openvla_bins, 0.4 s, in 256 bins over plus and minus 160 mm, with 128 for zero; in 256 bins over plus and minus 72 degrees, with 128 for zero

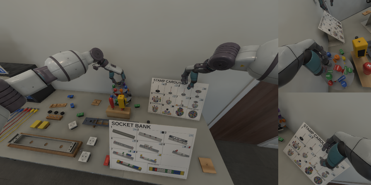R 317 -55 613, 0 75 66, -8 -66 75, 35, tips 21 30 153, 34 86 155, 9 86 155. L -169 -82 759, 0 74 68, -97 16 -17, 23, tips 16 -37 152, 35 -84 155, 9 -77 153. Base. Head 0 42. Camera 1458, 0 -74 -67

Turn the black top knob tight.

128 128 128 128 128 128 76 128 128 128 128 128 128 128 128 128 128 128 128 128 128 128 88 131 132 129 127 125 128 128 122 129 128 128 128 128 128
